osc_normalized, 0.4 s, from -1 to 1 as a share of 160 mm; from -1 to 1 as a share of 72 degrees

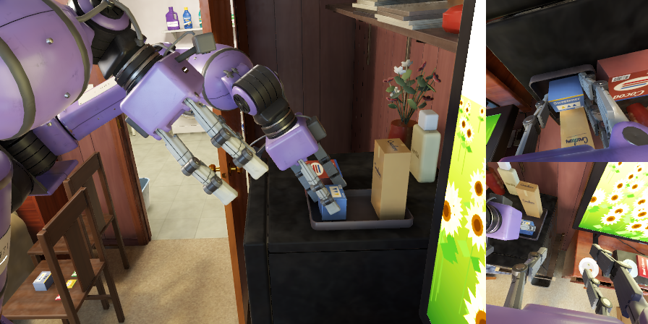R 571 -160 1354, 64 -7 -76, -11 -99 0, 80. L 733 9 1191, 50 -5 -87, 10 99 0, 58. Camera 576 -626 1565, 0 91 -41, 100 -4 -9

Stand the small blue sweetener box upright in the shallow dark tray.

[0.000, 0.000, 0.000, 0.000, 0.000, 0.000, -0.25, -0.001, 0.000, 0.001, 0.000, 0.000, 0.000, -0.12]
